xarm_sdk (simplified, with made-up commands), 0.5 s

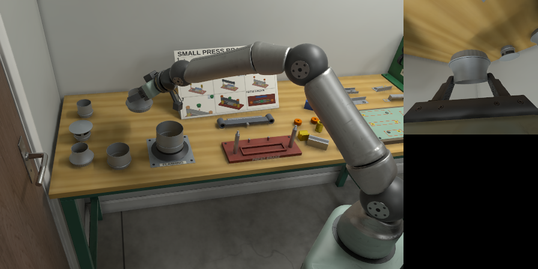R 833 52 148, 79 6 -61, -8 100 0, 72. Base. Camera 85 750 777, 45 -65 -62, -80 -60 5
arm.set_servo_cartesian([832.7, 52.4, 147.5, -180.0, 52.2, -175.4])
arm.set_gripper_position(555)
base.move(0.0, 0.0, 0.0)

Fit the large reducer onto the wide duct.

arm.set_servo_cartesian([711.5, 71.8, 168.1, -179.9, 51.9, -175.3])
arm.set_gripper_position(478)
base.move(0.0, -0.1, 0.0)
